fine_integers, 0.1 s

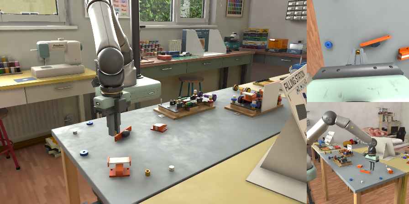R 543 -312 46, 0 0 -100, -26 97 0, 11. Camera 1189 -623 373, -77 56 -31, 58 81 0
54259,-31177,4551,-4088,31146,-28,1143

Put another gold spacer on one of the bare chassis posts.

53364,-26172,5894,-4102,31164,0,22
